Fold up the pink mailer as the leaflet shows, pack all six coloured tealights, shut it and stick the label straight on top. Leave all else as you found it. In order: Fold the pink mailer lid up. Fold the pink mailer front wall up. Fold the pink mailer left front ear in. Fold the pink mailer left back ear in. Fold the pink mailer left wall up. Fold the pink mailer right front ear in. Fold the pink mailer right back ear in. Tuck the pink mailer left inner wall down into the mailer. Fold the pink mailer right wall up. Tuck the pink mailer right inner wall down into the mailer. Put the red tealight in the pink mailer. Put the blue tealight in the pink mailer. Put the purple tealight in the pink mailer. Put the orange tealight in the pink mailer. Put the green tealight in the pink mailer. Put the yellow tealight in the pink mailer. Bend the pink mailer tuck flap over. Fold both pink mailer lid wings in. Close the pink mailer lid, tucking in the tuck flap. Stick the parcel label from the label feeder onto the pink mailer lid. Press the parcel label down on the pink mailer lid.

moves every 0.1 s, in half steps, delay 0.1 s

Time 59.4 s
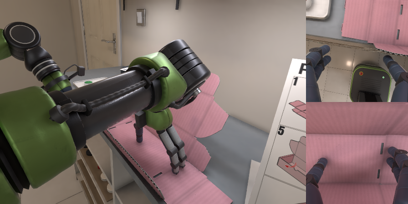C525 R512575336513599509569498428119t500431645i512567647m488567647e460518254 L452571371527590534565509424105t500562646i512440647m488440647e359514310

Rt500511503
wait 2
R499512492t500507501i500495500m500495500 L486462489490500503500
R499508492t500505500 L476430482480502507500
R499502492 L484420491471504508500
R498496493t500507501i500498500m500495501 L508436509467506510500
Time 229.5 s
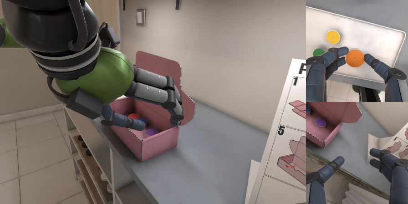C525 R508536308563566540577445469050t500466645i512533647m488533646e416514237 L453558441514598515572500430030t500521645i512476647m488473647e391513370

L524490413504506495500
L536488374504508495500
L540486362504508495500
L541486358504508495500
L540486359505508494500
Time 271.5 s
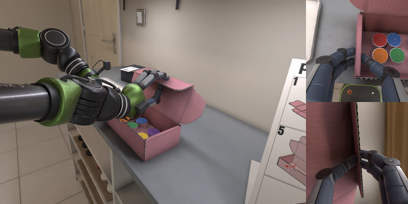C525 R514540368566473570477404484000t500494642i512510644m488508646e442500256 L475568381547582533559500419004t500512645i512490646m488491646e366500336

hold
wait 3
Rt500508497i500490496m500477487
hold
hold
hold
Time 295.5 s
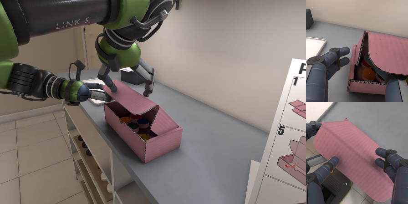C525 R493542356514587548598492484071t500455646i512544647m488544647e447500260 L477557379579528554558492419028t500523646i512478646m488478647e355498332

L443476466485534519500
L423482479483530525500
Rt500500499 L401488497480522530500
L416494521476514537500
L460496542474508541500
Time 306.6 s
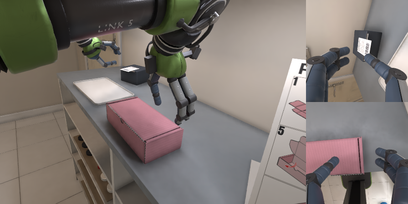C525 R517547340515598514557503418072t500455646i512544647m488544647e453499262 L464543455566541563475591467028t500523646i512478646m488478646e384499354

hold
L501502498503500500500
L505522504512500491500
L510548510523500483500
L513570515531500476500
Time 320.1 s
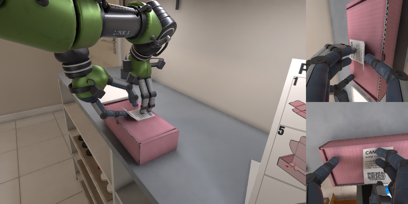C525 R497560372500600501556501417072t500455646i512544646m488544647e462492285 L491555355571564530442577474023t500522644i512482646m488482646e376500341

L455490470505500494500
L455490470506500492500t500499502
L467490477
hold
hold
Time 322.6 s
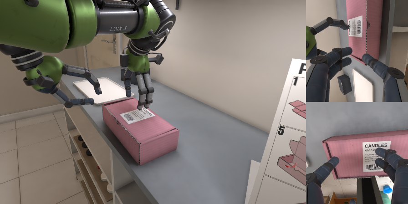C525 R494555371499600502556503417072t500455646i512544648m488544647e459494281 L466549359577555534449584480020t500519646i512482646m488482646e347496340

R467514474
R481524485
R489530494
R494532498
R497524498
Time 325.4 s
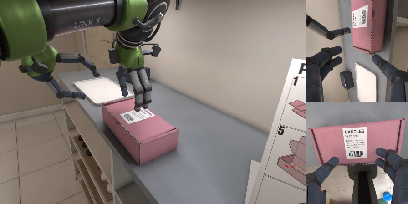C525 R496548355508599510557503418072t500455646i512544647m488544647e450499265 L462543365577554534449584480058t500538646i512463647m488463646e343494336

R560440412514500478500 L482476524
R541456436 L487482517
R522474461
R508490483501500496500
hold
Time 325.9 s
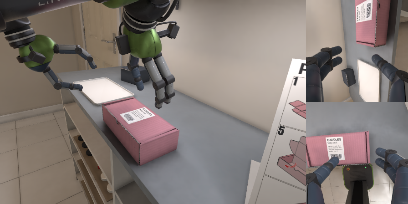C525 R506538340520596518557504418072t500455646i512544647m488544647e445500256 L459539369577555534449584480059t500538646i512463647m488463646e341494332

L497500500
hold
hold
hold
hold
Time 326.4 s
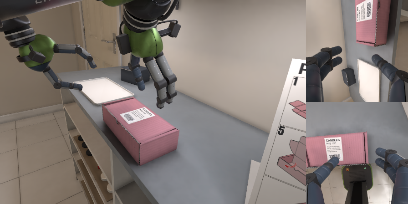C525 R507537340521596518557503418072t500455646i512544647m488544647e444500256 L459539369577555534449584480059t500538646i512463647m488463646e341494332

hold
hold
hold
hold
hold
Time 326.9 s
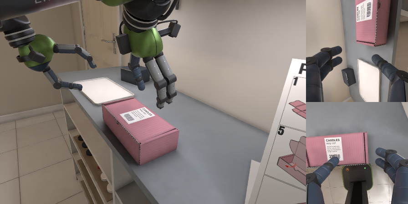C525 R507537340521596518557503418072t500455646i512544647m488544647e444500256 L459539369577554534449584480059t500538646i512463647m488463646e341494332

done
